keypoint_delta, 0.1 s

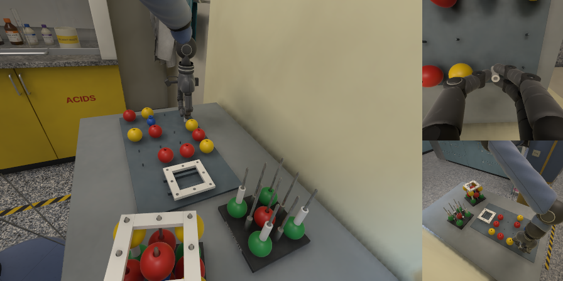R -74 416 764, 1 100 0, -32 0 95, 2, tips 0 -13 176, 15 11 178, -15 12 178. Base. Camera 471, 5 59 81, 100 -9 0

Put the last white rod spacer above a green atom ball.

R501485500498501504500501495t500504498i500498499m500496499 B500500500
